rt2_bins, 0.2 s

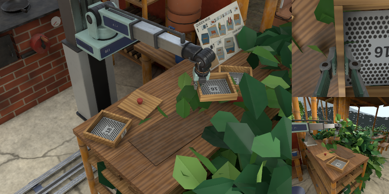R 754 24 1000, -25 18 -95, 64 77 -2, 11. Base. Camera 1552 -1044 2082, -56 50 -66, 69 72 -4

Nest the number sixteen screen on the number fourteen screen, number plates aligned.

0 132 146 128 128 128 156 255 128 128 128
